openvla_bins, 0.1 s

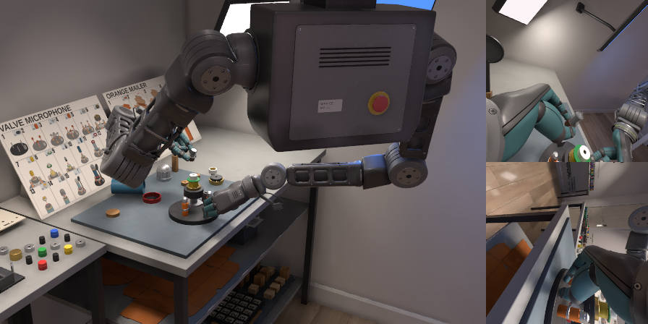R -95 149 1531, -60 37 71, -68 23 -69, 5, tips 14 33 124, 15 61 125, 6 44 74, -10 40 66. L -159 -20 1576, 68 71 -18, -51 29 -81, 6, tips 15 -31 124, 15 -61 125, 7 -44 63, -10 -42 56. Base. Camera 738, 3 -93 -37

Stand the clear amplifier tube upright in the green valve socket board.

128 128 128 128 128 128 14 128 128 128 128 128 128 128 128 128 128 128 128 130 132 121 121 131 117 0 128 128 128 128 128 128 128 128 128 128 128 128 128 128 128
